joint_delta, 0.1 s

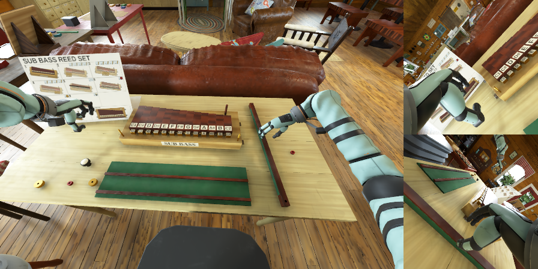R joints 46 48 -20 75 134 -108 -40, 523 -249 863, -1 15 -99, -7 99 15, 42, tips 13 12 105, 20 67 106, 5 67 105. L joints 35 117 -36 125 85 -41 61, 452 398 993, 8 0 -100, -100 -1 -8, 28, tips 13 -12 90, 13 -67 91, 6 -37 63. Torso joints 217. Base. Camera 156 5 1332, 61 4 -79, 6 -100 -1

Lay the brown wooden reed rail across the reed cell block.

R500500500499499500499496t500504500i500498500m500498500 L500500500500500500500501t500500500i500500500m500500499 B500500500
